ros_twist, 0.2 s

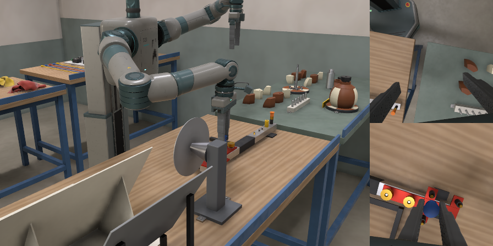R 553 -326 125, 0 0 -100, -15 -99 0, 29. L 447 376 370, 0 0 -100, 0 100 0, 128. Base. Camera 830 -1605 648, -30 89 -33, 95 31 -1

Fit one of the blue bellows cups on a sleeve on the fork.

right_twist: {linear: {x: 0.025, y: -0.001, z: -0.041}, angular: {x: 0.00, y: 0.00, z: 0.00}}
right_gripper: {position: 0.001}
left_twist: {linear: {x: 0.000, y: 0.000, z: 0.000}, angular: {x: 0.00, y: 0.00, z: 0.00}}
left_gripper: {position: 0.128}
cmd_vel: {linear: {x: 0.000, y: 0.000}, angular: {z: 0.00}}
